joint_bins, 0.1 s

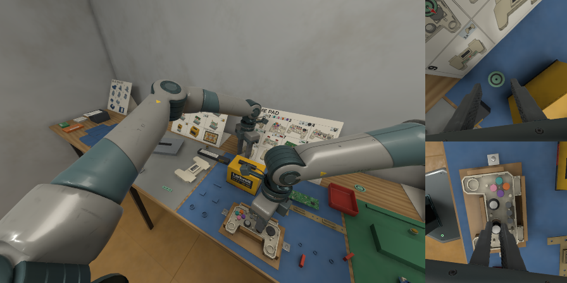R joints 107 18 -106 129 -84 72 -138, 408 -26 67, 0 0 -100, 91 -41 0, 15. L joints 104 15 -117 69 111 -74 3, 730 102 61, 0 1 -100, -70 -71 -1, 55. Torso joints 603. Base. Camera 138 33 544, 77 31 -56, 38 -93 0

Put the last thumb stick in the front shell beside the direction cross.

127 128 128 128 127 128 128 26 128 128 128 128 128 128 128 110 128 128 128 128
